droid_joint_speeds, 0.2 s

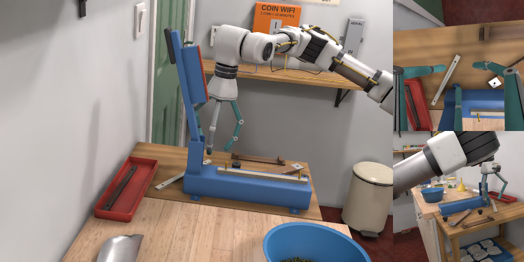R joints 127 15 -93 90 108 -89 -80, 656 61 65, 7 4 -100, -91 42 -5, 68, tips 0 -38 190, 38 22 199, -34 20 194. Torso joints 168. Camera 439 1080 545, 23 -89 -39, -96 -28 8

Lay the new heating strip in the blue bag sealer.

[-0.14, -0.12, -0.03, -0.26, 0.00, -0.10, -0.26, 0.72, 0.000, 0.043, -0.069, -0.036, -0.022, -0.106, 0.035, -0.021, -0.093, 0.007]
